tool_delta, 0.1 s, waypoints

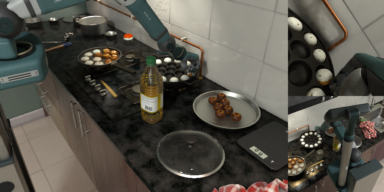R 214 628 1142, 24 97 -5, 81 -17 57, 0, tips 21 44 80, 17 48 125, 6 44 74. Base. Camera 708, -2 55 84, 100 3 0

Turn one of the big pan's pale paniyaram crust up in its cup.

R502501501500500499500t500500500i499500500m500500500 B500500500
